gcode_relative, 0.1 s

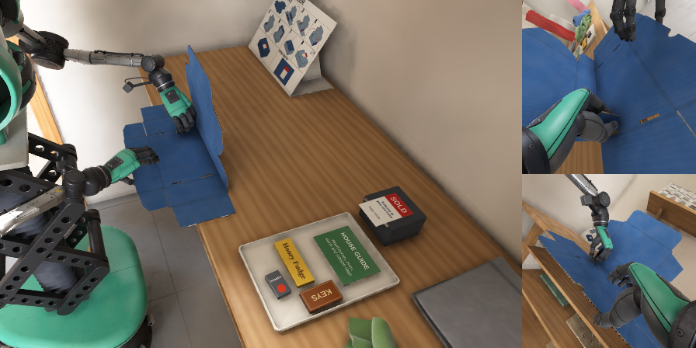R 306 -55 783, 53 29 -80, 70 38 61, 71, tips 15 3 125, 21 90 126, 4 89 125, -12 90 122, -27 91 108. L 466 90 778, 22 2 -97, -15 99 -2, 0, tips 18 -38 123, 19 -50 125, 4 -49 124, -12 -48 121, -27 -48 109. Base. Camera 253 -933 1573, 32 65 -69, 91 -40 5

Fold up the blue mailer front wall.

T1 G91 G1 X5.8 Y5.2 Z9.9 A-0.5 B1.4 C-1.9 S63.1
